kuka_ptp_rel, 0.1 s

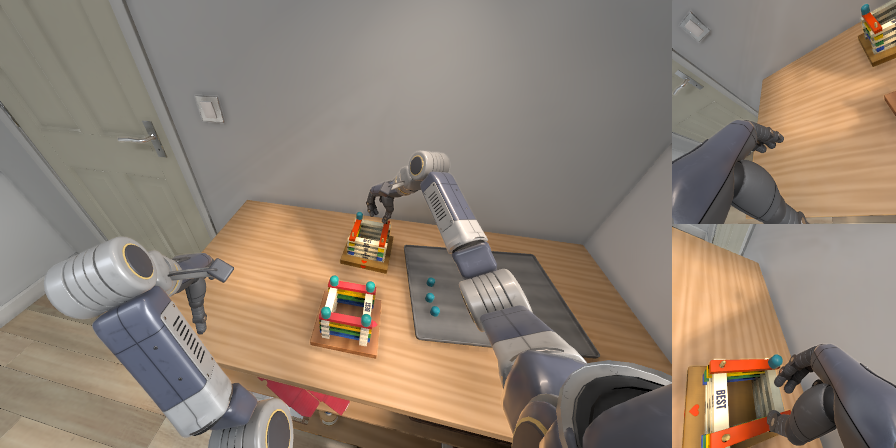R joints 31 65 -34 54 47 -76 -22, 681 -299 150, 1 0 -100, 93 36 1, 28, tips 15 25 124, 24 69 126, 6 69 125, -10 40 66, -21 39 60. L joints -39 45 36 120 -25 -116 -23, 455 143 203, 0 0 -100, -99 12 0, 96, tips 15 12 123, 21 -106 124, 4 -106 125, -13 -107 122, -28 -104 102. Torso joints 534. Base. Camera 117 -22 626, 75 -19 -64, -24 -97 0

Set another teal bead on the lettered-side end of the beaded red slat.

R: PTP_REL {A1 2.91, A2 -2.86, A3 0.07, A4 4.06, A5 -0.10, A6 -1.34, A7 -0.88}
R: GRIP(28.9)
